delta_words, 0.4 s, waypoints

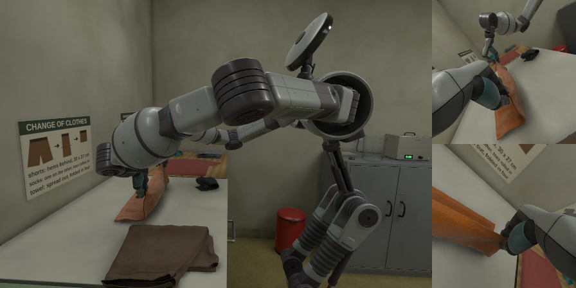R -279 323 1254, 5 98 20, -99 3 12, 0, tips 21 47 153, 30 63 155, 6 64 154. L -276 335 879, 2 94 35, -5 35 -94, 0, tips 22 -47 154, 31 -64 155, 9 -59 154. Base. Camera 1291, 0 16 99, 100 -2 0

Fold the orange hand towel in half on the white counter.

R left 45 down 35 tipnear 2 cw 2 tipright 5t505536483i498474487m501490495 L left 41 down 33 near 1 tipaway 1 ccw 1t503462483i497528487m498510494 B500500500
